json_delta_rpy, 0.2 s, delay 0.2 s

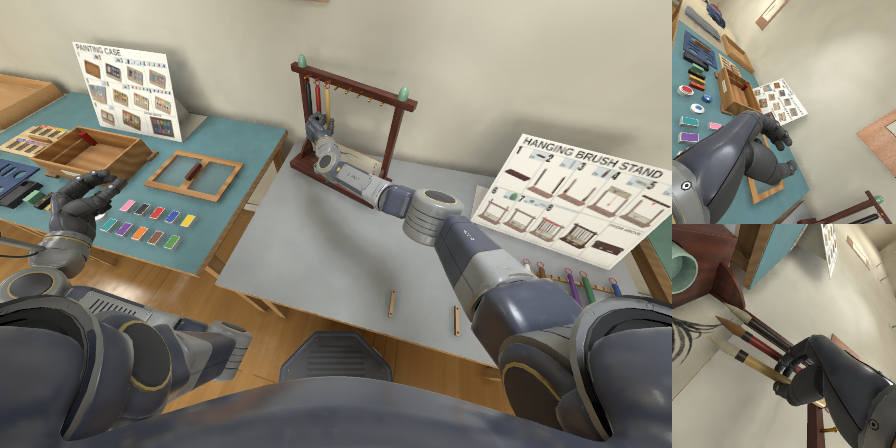R 801 30 226, 91 -41 1, 41 91 2, 11, tips 14 34 125, 24 60 126, 6 60 126, -10 42 58, -22 41 53. L 439 482 320, 89 -46 -3, -46 -89 -1, 22, tips 15 -28 125, 24 -65 125, 6 -65 126, -10 -40 66, -22 -39 60. Base. Head 0 57. Camera 103 1 675, 54 0 -84, 0 -100 0

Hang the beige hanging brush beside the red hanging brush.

{"right": {"position": {"x": -0.3, "y": 0.0, "z": -0.6}, "grip": 0.00}}
